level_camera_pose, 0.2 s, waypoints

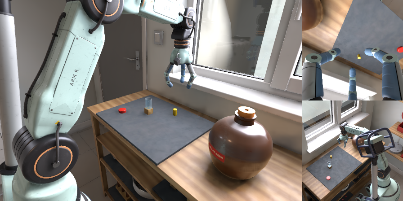R 125 246 716, 4 100 2, -66 1 76, 69, tips 0 -42 146, 37 21 146, -36 21 146. Base. Camera 497, 0 42 91, 100 0 0
R531561429504600502434501576069t500500500i500500500m500500500 B500500500

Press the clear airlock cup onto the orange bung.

R523565439503600503434500575069t500499500i501500500
